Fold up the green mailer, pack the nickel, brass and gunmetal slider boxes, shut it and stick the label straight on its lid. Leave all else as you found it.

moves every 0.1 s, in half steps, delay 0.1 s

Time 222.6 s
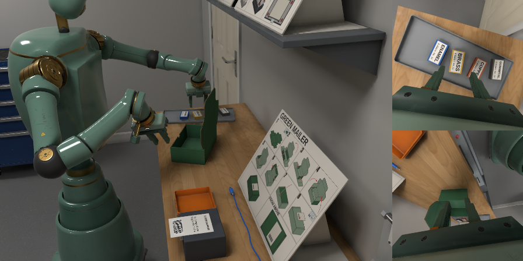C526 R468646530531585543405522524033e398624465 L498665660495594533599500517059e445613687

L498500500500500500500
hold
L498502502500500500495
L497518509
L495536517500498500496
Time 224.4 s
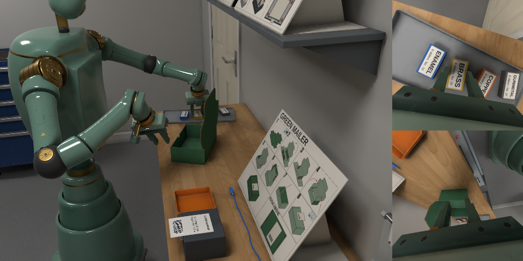C526 R468646530531585543405522524033e398624465 L496679666494594533598500519039e440620689

L500482500
L500464498
L501444494500506500500
L502434486500516500500
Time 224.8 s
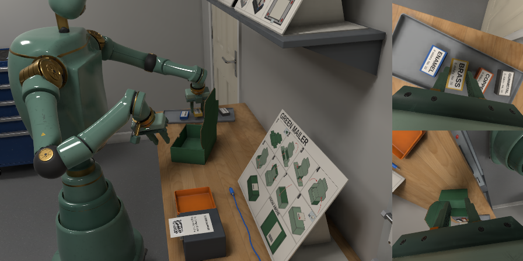C526 R468646530531585543405522524033e398624465 L496674666494594533598500518039e441618690

L504442467502532500500
L506462450502548502500
L507478438500562502500e506516479
L508486432500568500500
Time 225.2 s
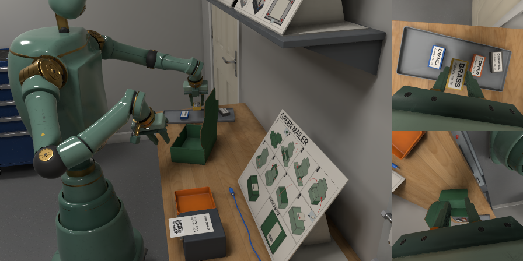C526 R468646530531585543405522524033e398624465 L497663655506594534599500483039e443615688

L508490430500570500500
L508490428500570500500
L508492428498570498500
L508492430498570498500
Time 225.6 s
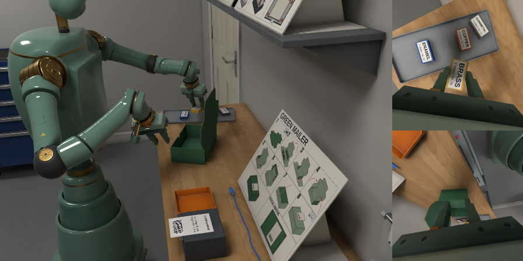C526 R468646530531585543405522524033e398624465 L499661642520594528581500441039e444619684

L508490430500572500500
L508490430500572500500
L508490430500570498500
L508490428498570498500
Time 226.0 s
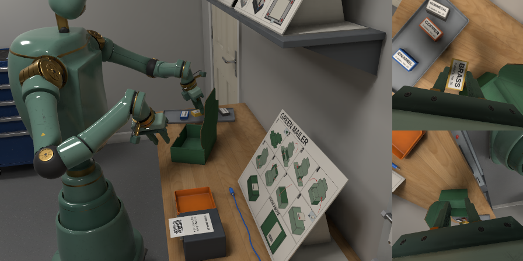C526 R468646530531585543405522524033e398624465 L501659625532594512534500406039e445623677

L503492422498566500500
L498494417500558500500e509510458
L487496403500546500500e512512443
L479500390500532498500e512510431
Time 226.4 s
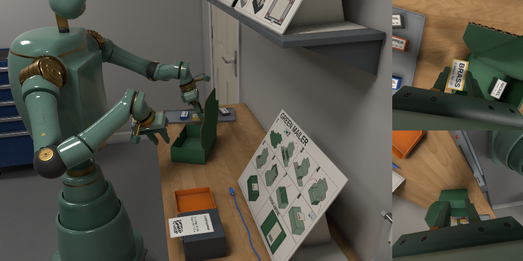C526 R468646530531585542405522524033e398624465 L501658606534594497491500400039e447625668

L475510389500522498500
L472522397500518500500
L476548423498512500500
L486568452498506500500
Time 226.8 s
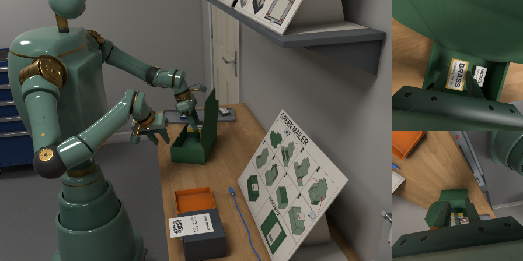C526 R468646530531585543405522524033e398624465 L496664585533594493477501403039e448627653

L492574477
L497566492
L500548500500500498500
L499530504500500498510
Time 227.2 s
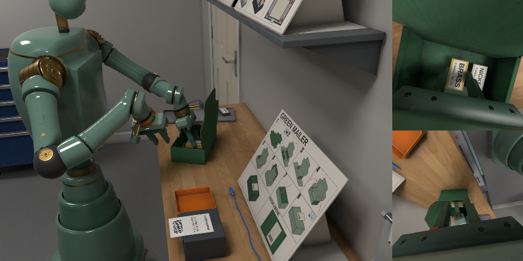C526 R468646530531585543405522524033e398624465 L495678581533594492476500403039e445632650

L499512504500500500508
hold
hold
hold
hold
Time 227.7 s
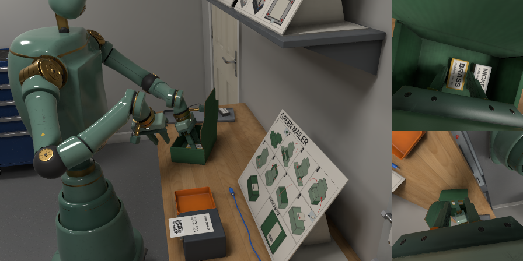C526 R468646530531585543405522524033e398624465 L495679581533594492476500403047e445632650

hold
hold
L498500502
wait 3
L498488500
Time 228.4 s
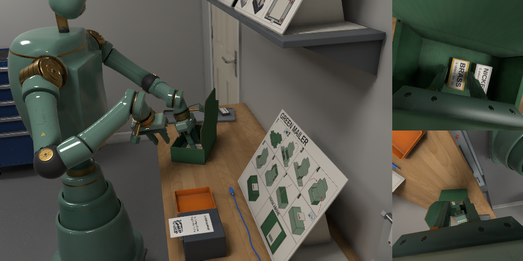C526 R468646530531585543405522524033e398624465 L495679582533594492476500403047e444632650

L496474501
L492456501
L488444502
L488436502
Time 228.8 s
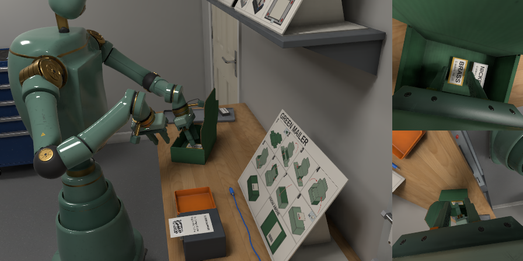C526 R468646530531585543405522524033e398624465 L494672582533594492476500403047e445631651

L489438504500500500500
L492450503
L494468503
L496484501
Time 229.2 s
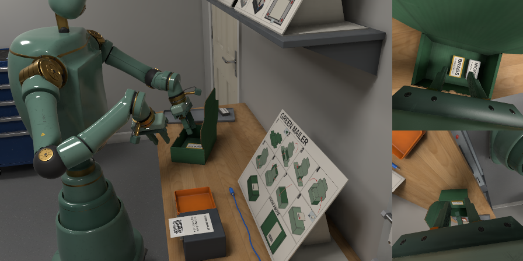C526 R468646530531585543405522524033e398624465 L492661582534594492476500403047e448627653

hold
hold
hold
L500498500e497506496
R498496500e504506499 Le502510498
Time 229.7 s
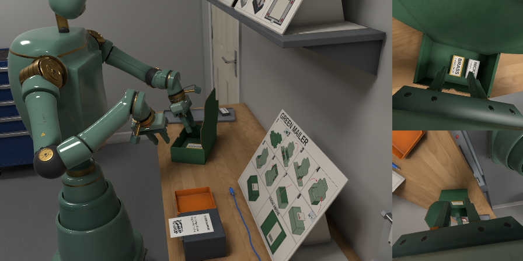C526 R468646530531585543405522524033e398624465 L492660582533594492476500403047e449626652

Re508510497 L500498500e508512499
R500498500e511512492 L500496502e514514502
Re514512489 Le516518501
Re518514489 Le520520501
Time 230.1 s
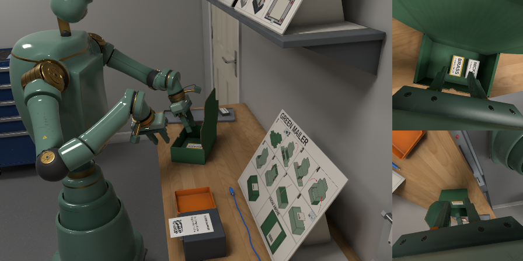C526 R468645530531585543405522524033e399626464 L492659583533594492476500403047e450629652

Re518516489 Le522518500
R500498500e518516489 Le524516500
Re519514491 L500500500e522514500
R500500500e517512491 Le520512501
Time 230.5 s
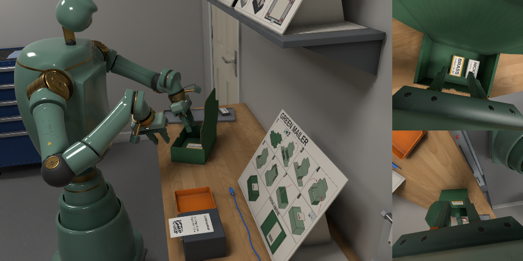C526 R468645530531585543405522524033e404630462 L492660582534594492476500403047e456634652

Re513510494 L498500500e518508501
Le512506500
R500500500 L500502500
L500500500
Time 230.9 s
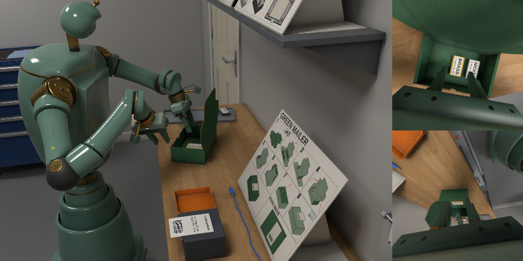C526 R468645530531585543405522524033e406631461 L492660583534594492476500403047e459635652

hold
hold
hold
hold
L503498520500494500500
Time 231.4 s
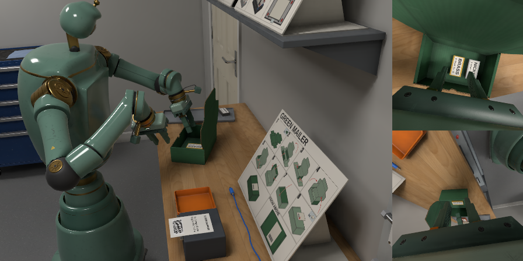C526 R468645530531585543405522524033e406631461 L492660582533594492476500403047e459635652

L509498541500488500504
L517496572500478500500
L521496598500470500505
L526496615500466502500e488490583
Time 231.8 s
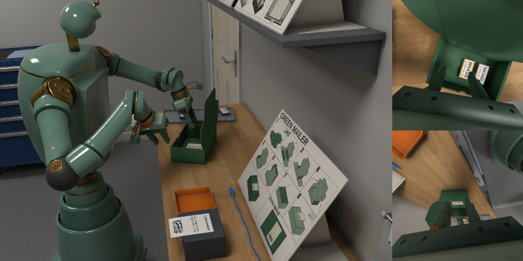C526 R468646530531585543405522524033e406631461 L495659594535594496488500401055e458634659

L527496621500464502503e482490582
L528496623500462502500e478486581
L529496621502460500500e476484573
L533500608502456500500
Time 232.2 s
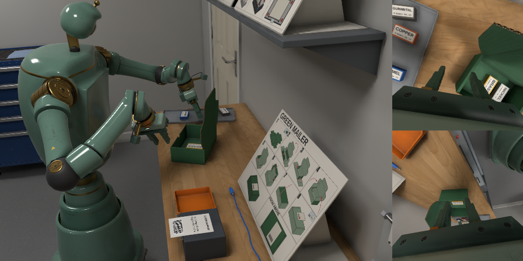C526 R468646530531585543405522524033e406631461 L500658620534594505515499401058e455631677

L537502593502448500500
L540504576502438500500
L544508563502432500500
L546510555500428500500
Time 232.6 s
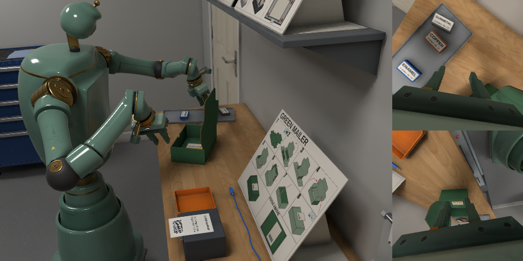C526 R468646530531585543405522524033e406631461 L510660641527594520559500419058e453626686

L546510553500428500500
L545508551502428500500
L545508551502428498500e520486464
L545510551502428498500
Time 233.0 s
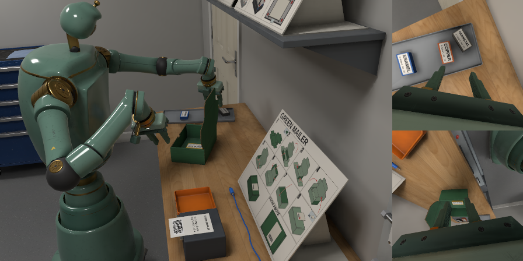C526 R468646530531585543405522524033e406631461 L520662652512594532593500462058e457621680

L543510551502428498500
L545508549502430498500
L542506545500436498500
L530504533500452498500
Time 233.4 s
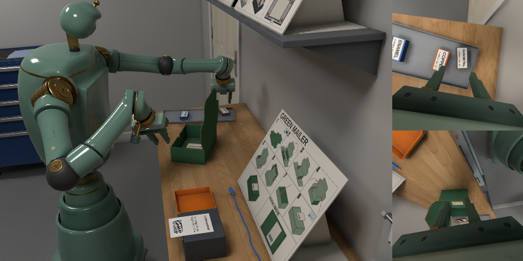C526 R468646530531585543405522524033e406631461 L529664663494594533599501514058e463616667

L520504521502470498500
L510500510502486498500
hold
hold
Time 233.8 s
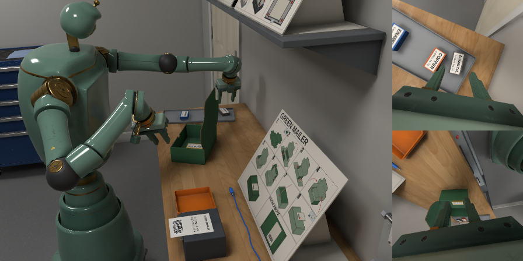C526 R468646530531585543405522524033e406631461 L531665666490594533596500528058e465612659

hold
hold
L500500500
L497510505500500500496
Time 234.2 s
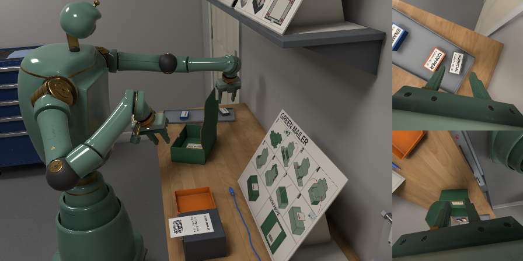C526 R468646530531585543405522524033e406631461 L531665666490594533596500528058e465612659

L492528512500502500500
L487546520500502500496
L486556525500502500500
L490552522
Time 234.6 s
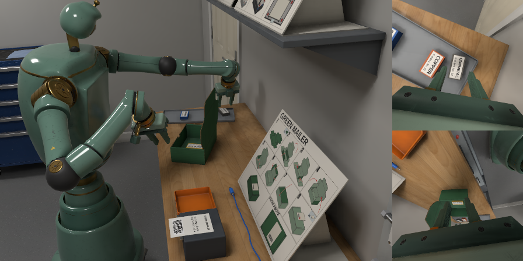C526 R468646530531585543405522524033e406631461 L530672669491594533596500527050e464616663

L495536515
L497518507
hold
hold
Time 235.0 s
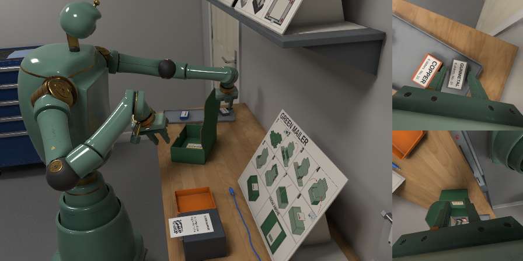C526 R468646530531585543405522524033e406631461 L529679672491594533596500526050e463620665

L500498500500500500460
L500498500500500500460
L498500500500500500461
hold
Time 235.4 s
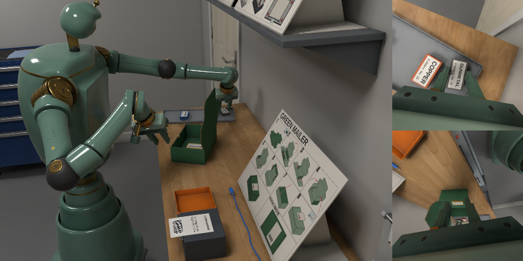C526 R468646530531585543405522524033e406631461 L529679672491594533596500526039e463620665

hold
hold
L500482500
L500462498500502500500
L495440493500508500500
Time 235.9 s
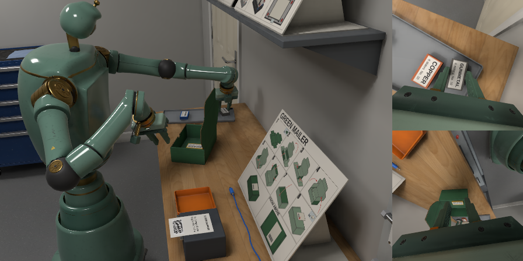C526 R468646530530585543405522524033e406631461 L529677672491594533597500526039e462619666

L489430486500516500500
L479442471500532500500
L468462457500550502500e481504554
L460478446498564502500
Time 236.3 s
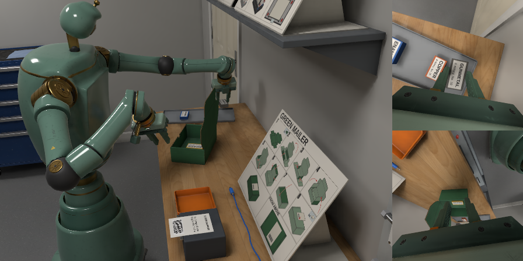C526 R468646530530585543405522524033e406631461 L526664667498594535600499508039e459619677

L457486439499570504500
L454490437498574502500
L454492435498574502500
L456492435498574502500
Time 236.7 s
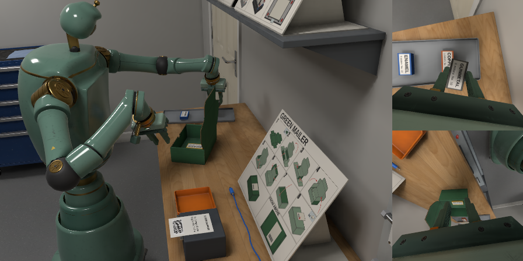C526 R468646530530585543405522524033e406631461 L518661656513594532593499463039e456621683

L456490435500574502500
L456490435500574502500
L458490434498574502500e488528500
L464492423498572502500e496532487
